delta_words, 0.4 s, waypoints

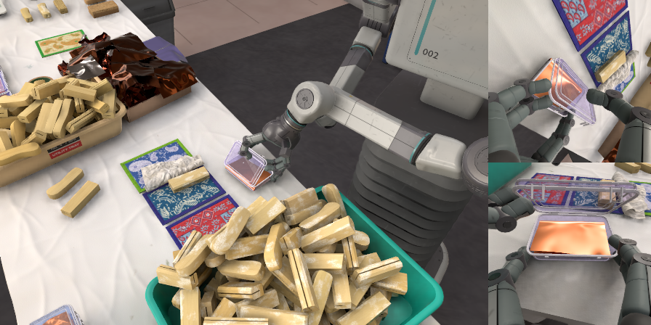R 48 819 777, -64 49 -59, -70 -8 71, 108, tips 0 -61 147, 12 60 149, -12 68 147. L 36 757 721, -53 85 -5, -85 -53 4, 40, tips 0 29 130, 12 -29 131, -12 -28 131. Camera 1641, 0 72 69, 100 -1 0

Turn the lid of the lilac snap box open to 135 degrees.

R down 7 away 2 tipright 1 close 15t500517502i500495501m500476504 L left 15 up 15 near 10 tipnear 1 ccw 6 tipleft 3 close 1t500501500i500502500m500499500
